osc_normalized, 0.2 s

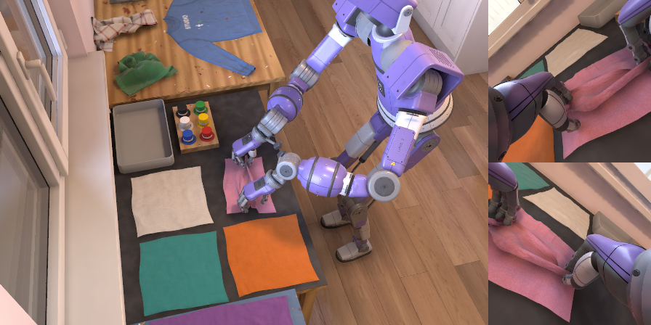R 539 12 0, 2 0 -100, 100 -10 2, 4, tips 15 31 124, 21 46 124, 4 53 126, -13 47 122. L 551 181 0, 1 0 -100, -99 10 -1, 46, tips 15 -16 124, 21 -77 126, 4 -77 125, -12 -78 122. Base. Camera 840 1077 1392, -17 -60 -78, -96 28 -1

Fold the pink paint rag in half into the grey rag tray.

[0.000, 0.000, 0.000, 0.000, 0.000, 0.000, 1.00, 0.006, 0.070, -0.017, -0.006, -0.037, -0.015, 0.005, -0.023, -0.006, 0.000, 0.000, 0.000, 0.000, 0.000, -0.005, 0.000, 0.000, 0.000, 0.21, -0.001, -0.035, 0.001, 0.001, 0.041, 0.000, 0.000, 0.040, 0.000, -0.001, 0.030, -0.001, 0.000, 0.000, 0.000]
